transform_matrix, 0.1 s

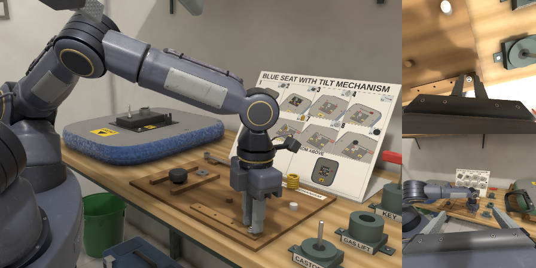R 283 -346 415, 62 67 -41, 75 -66 4, 110. L 502 -144 35, 0 0 -100, 15 -99 0, 22. Base. Camera 248 -724 391, 24 93 -28, 97 -25 0
right matrix: 0.241 0.747 0.619 0.283 0.333 -0.663 0.671 -0.346 0.912 0.045 -0.409 0.415; gripper: 0.110
left matrix: 0.989 0.147 0.001 0.502 0.147 -0.989 -0.001 -0.144 0.001 0.001 -1.000 0.035; gripper: 0.022
base: 0.000 0.000 0.000

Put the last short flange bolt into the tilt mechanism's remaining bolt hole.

right matrix: 0.240 0.747 0.619 0.283 0.334 -0.663 0.670 -0.347 0.911 0.046 -0.409 0.415
left matrix: 0.989 0.148 0.000 0.502 0.148 -0.989 0.000 -0.144 0.000 0.000 -1.000 0.033
